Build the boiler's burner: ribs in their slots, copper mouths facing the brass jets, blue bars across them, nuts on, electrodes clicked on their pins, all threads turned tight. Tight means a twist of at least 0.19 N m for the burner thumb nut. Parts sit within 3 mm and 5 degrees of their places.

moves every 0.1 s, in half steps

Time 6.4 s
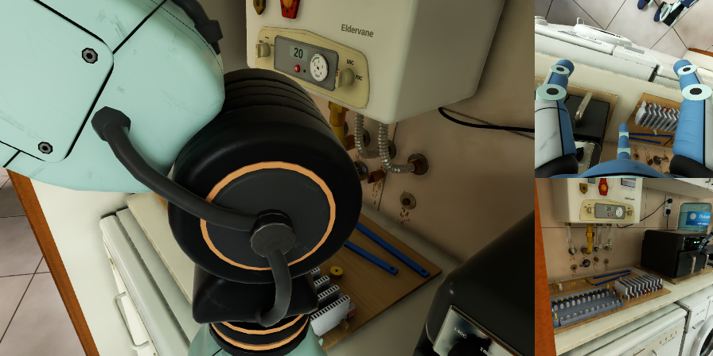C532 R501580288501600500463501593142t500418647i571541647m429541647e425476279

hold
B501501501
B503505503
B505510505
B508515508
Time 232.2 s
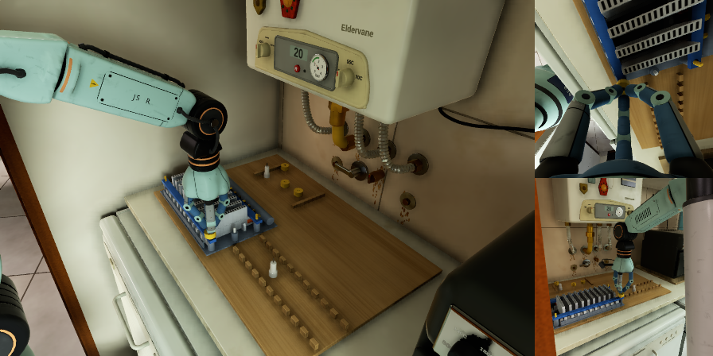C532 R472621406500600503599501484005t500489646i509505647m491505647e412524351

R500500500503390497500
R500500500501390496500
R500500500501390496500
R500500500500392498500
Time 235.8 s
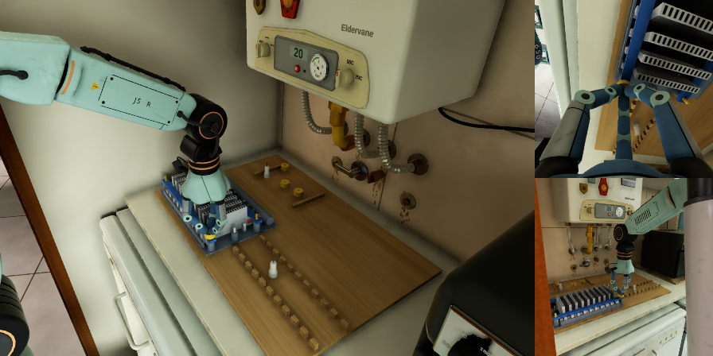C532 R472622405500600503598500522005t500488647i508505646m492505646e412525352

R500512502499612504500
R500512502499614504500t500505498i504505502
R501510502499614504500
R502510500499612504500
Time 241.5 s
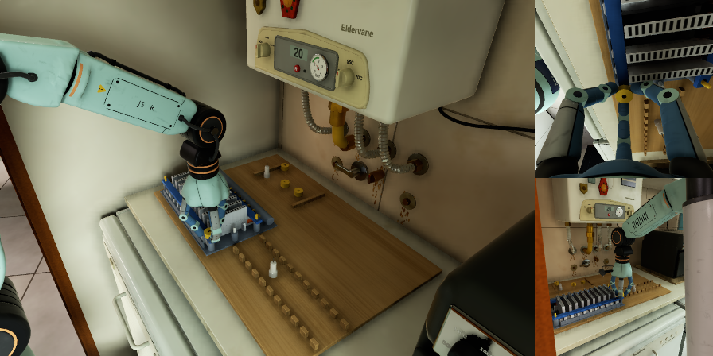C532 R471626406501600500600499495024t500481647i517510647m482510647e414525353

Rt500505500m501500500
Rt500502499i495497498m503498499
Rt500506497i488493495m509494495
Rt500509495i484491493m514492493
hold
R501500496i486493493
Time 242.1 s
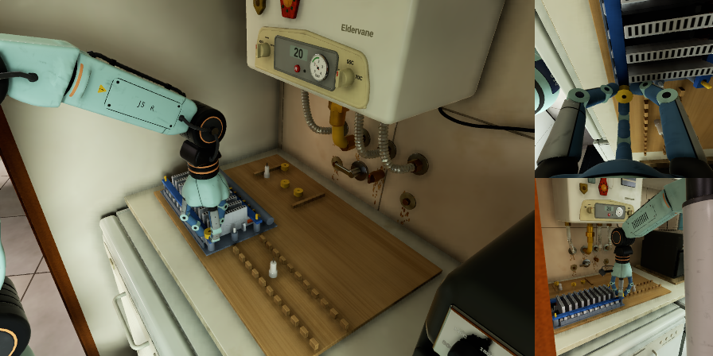C532 R471626406501600500600499495020t500483646i516509647m484509646e414525353

R502500490m512493494
R504500482t500510495i485492492m512493493
R506500475t500512494i483491491m513492493
R508500467t500514493i479491489
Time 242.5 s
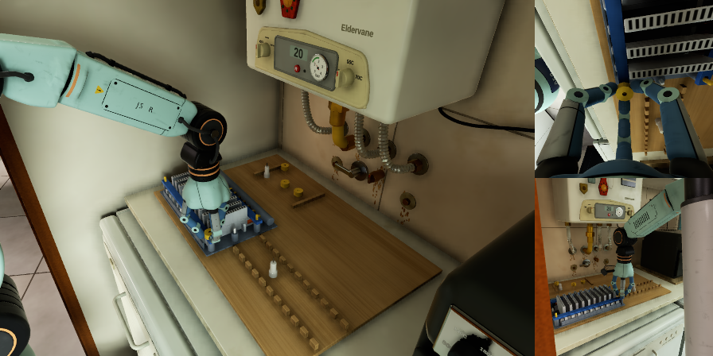C532 R472626403501600500600499495020t500482647i519508647m488508645e413525352

R508500465t500515493i476491488
R507500471i477491488
R505500481
R500500498
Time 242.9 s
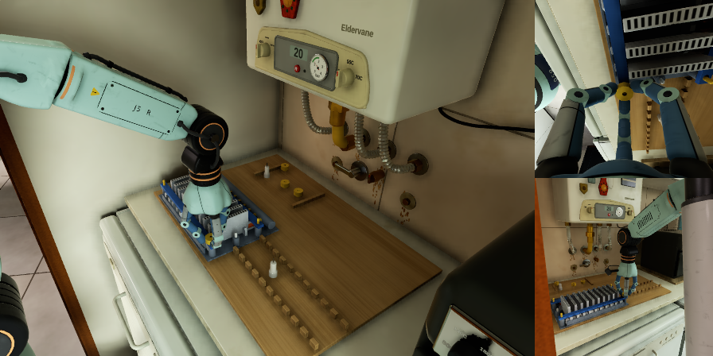C532 R473626400501600500600499495020t500482647i519508647m488508645e412524351

R496500509
R496500507
Rt501512494i482491491m510492494
Rt501513494i481489490m512490493
Rt501513493i481488489m513489492
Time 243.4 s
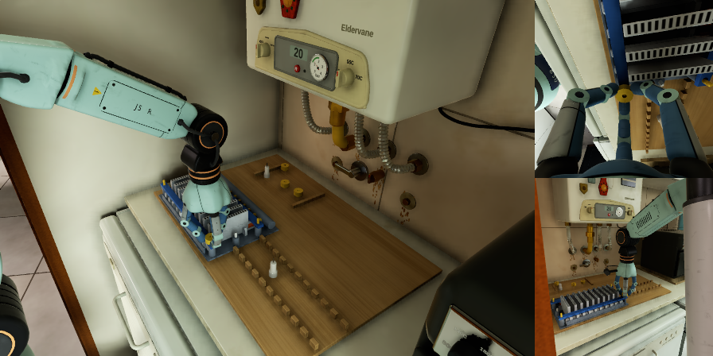C532 R473626401501600500600499495020t500483646i516510647m485509646e413525352

R500500502500504502500t501513493
R499500504500524500500t501514493
R499500504500544500500
R500498502502552500500
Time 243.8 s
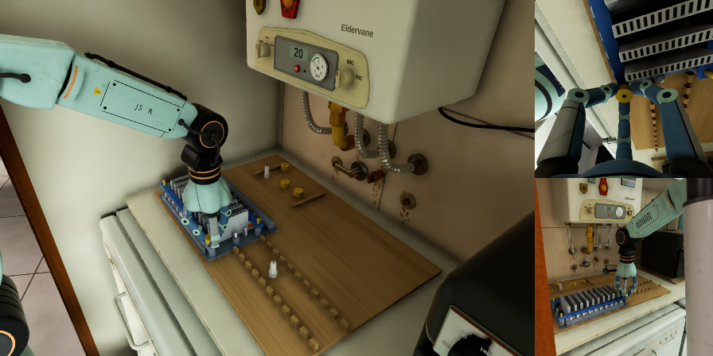C532 R473626401500600499598499479019t500483646i516509647m485510646e413525352

R500500502502550500500
R499500504500544500500
R499500504500538500500t501514493i479491489m512487492
R499500504500534500500
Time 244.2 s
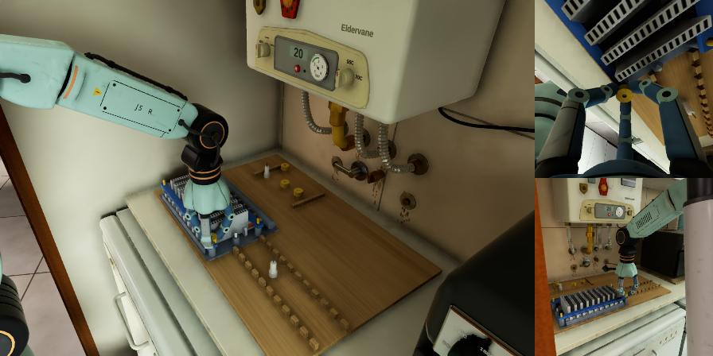C532 R473626401500600500587500451020t500483646i517507647m486511646e413525352

R500500502500532500500t501513493i478493489m511485492
R501500502500528500500
R501500502500526500500
R501500502500524500500t501513493i478495489m510484492
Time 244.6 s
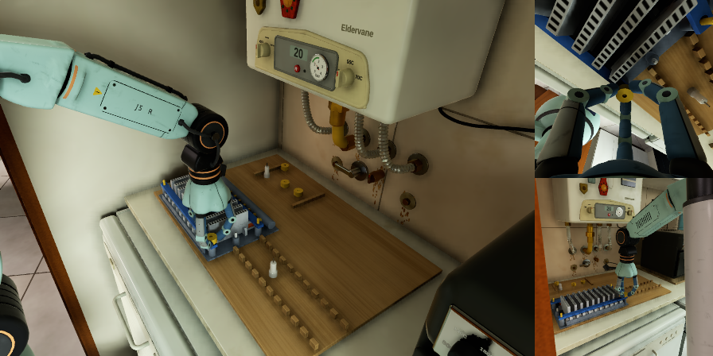C532 R472626401500600500574500432020t500483646i518506647m486511646e413525352

R501500502500520500500t501513494i477495489
R501498502500518500500t501513494i477496489m512489492
R501498502500516500500t501513494
R502500500500514498500t501512494
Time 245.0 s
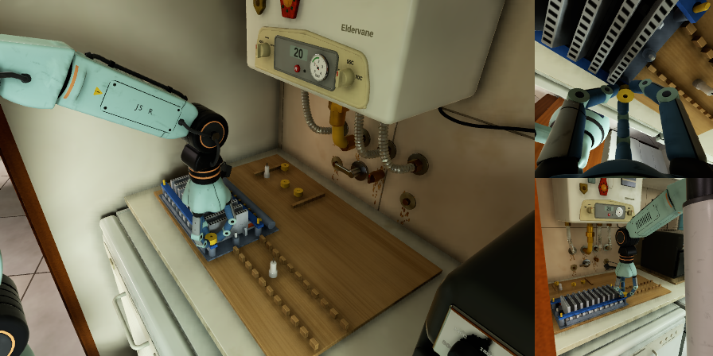C532 R472626401500600500564500424019t500484646i518507647m485508646e413525352

R502498500500512498500t501509495i482497492m510492494
Rt500503499i494499498m503497499
Rt500499500i501501500m499500500
R502500500t500497500i503502500m497501500
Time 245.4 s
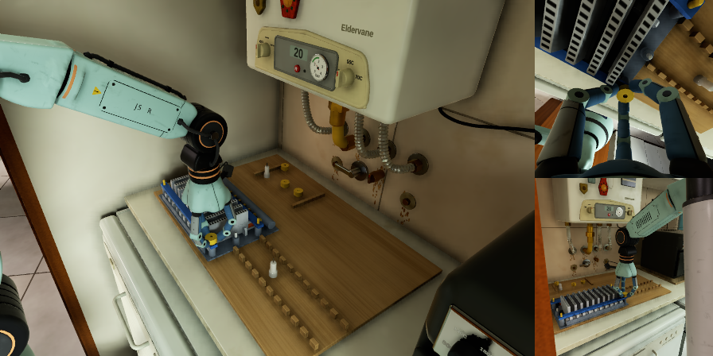C532 R472626401501600500561499421021t500483646i519506647m484509646e413525352

Rt500496500i504503500m496501500
Rt500494500i504505500m495503500
Ri502504500
Rm498502500
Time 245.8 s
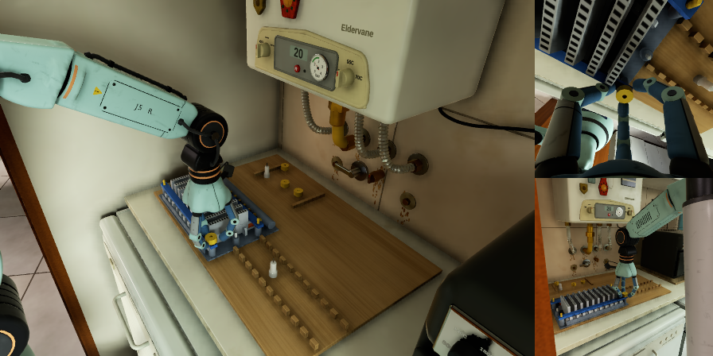C532 R473626401501600500560499420033t500476646i523511647m479511646e413525352

Ri499501499
hold
Ri499501500
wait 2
R500500500500468500500
R500500500500436502500
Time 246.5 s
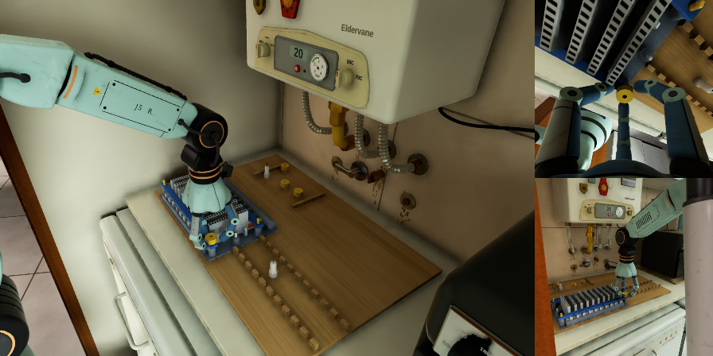C532 R473626401501600500567499426034t500476646i522513647m478512646e413525352

R500500500500424502500
R500500500502424500500
R500500500502422500500
R500500500500428500500
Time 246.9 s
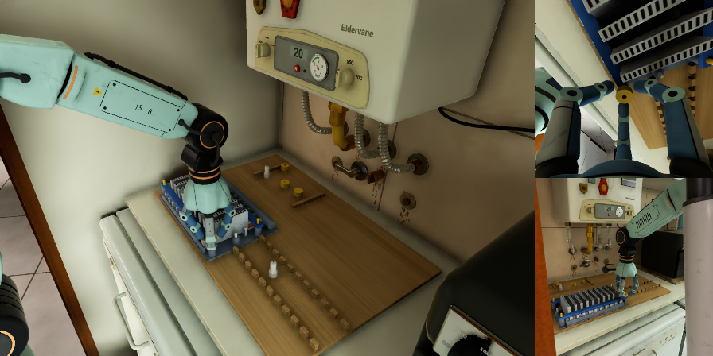C532 R472626401500600500597500475034t500476646i522513647m478512646e413525352

R500500500500456500500
R500500498500484500500
hold
hold
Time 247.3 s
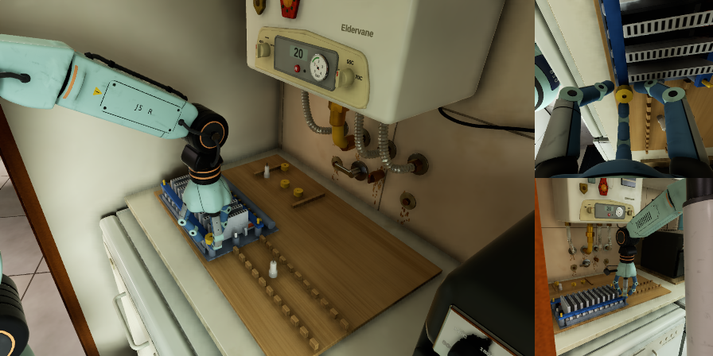C532 R473626401500600500600500495034t500476646i521513647m478512646e413525352

Rt500504500i496497500m504498500
hold
Rt500504500i496497500m504498500
Rt500504500i495497500m504498500
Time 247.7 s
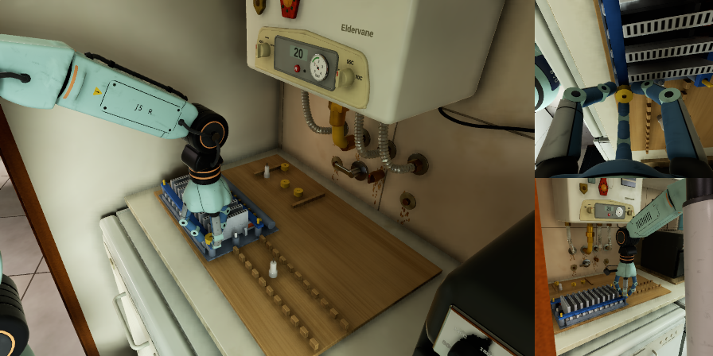C532 R473626401500600500600500495025t500480646i518510647m482510646e413525352

Rt500504500i495498500m504498500
Rt500502501i499500500m502499500
Rt500504498i493496496m506497497
Rt500509495i486492492m513493493
R500500500500504500500t500513493i481489489m518490489
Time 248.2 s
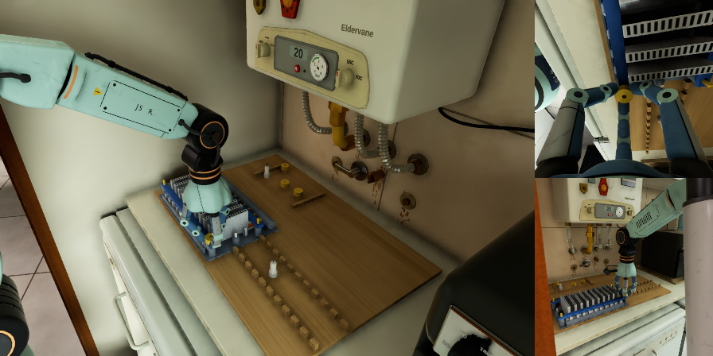C532 R473626401500600500600500494020t500482646i516509646m484509646e413525352

R500500500500524500500i482490490
R500498500500544500500m516491491
R500498500500550500500
R500498500500546500500i481493490m514489491
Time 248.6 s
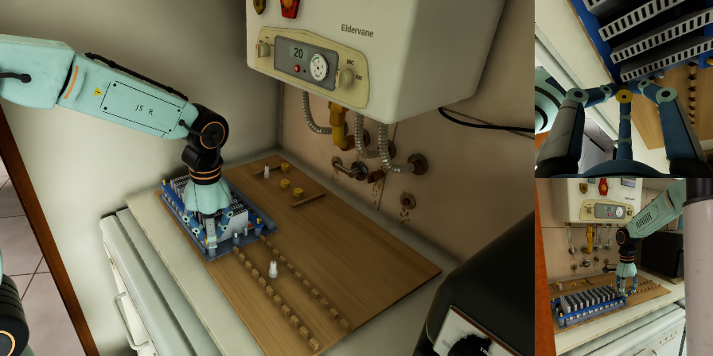C532 R473626401500600500594500465019t500483645i517505646m486511646e413525352

R500498500500542500500
R500498500500538500500i480497490m513486491
R498498500500534500500
R499498498498530500500i479500491m511483491
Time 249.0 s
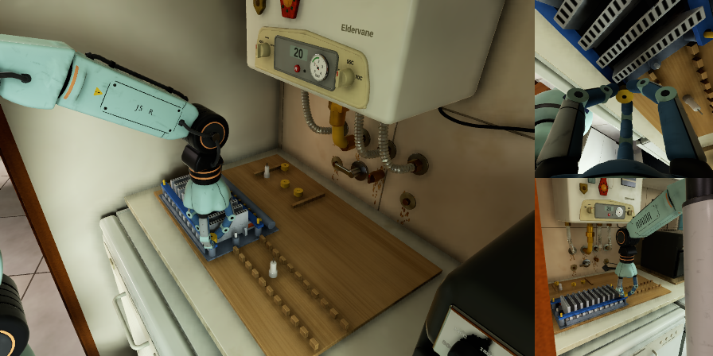C532 R473626401500600500581500441019t500484645i517503646m488514645e413525352

R500498498498526500500i478502491m510481491
R500498498500524500500
R500498498500522500500i477504490m509479491
R499498498500520500500
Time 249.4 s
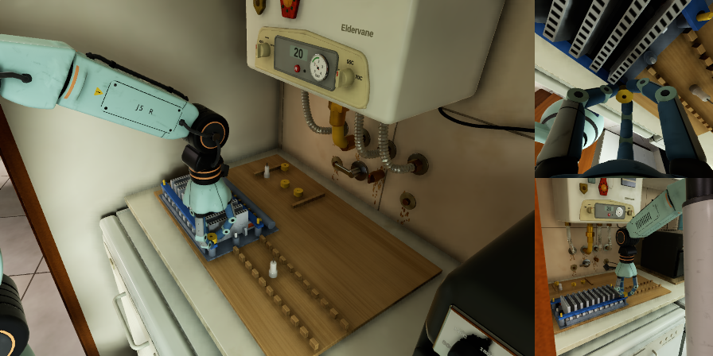C532 R473626401500600500570500429019t500484645i517503646m488513645e413525352

R499498498500520500500i476506491m508478491
R499498498500518500500
R499498498500514500500
R499498498500510500500t501508496i482501493m509485493
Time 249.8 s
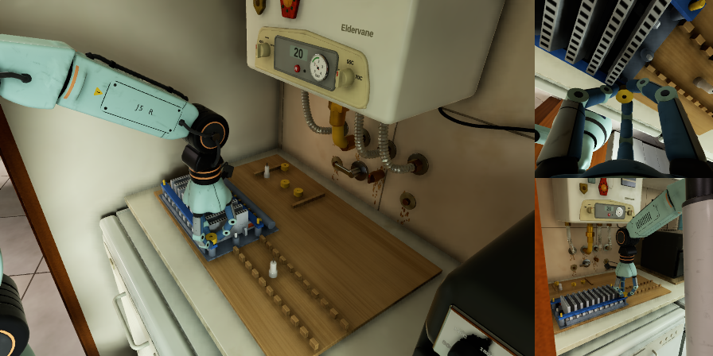C532 R473626401500600500562500422019t500483645i517502646m488513646e413525352

Rt500503499i494501498m503495498
Rt500499500i501501500m499500500
Rt500497500i502503500m496501500
Rt500495500i503504500m494501500
